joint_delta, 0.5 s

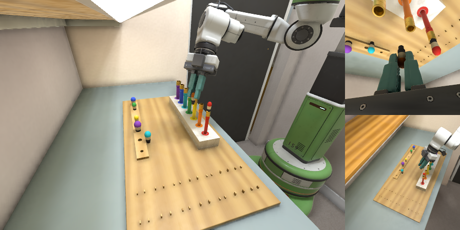R joints 52 101 -94 129 78 -57 39, 834 107 1098, 34 33 -88, -70 71 0, 13. Torso joints 462. Camera 1030 531 1293, -24 -83 -51, -96 28 1

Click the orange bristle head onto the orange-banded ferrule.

R536506510564491495531487
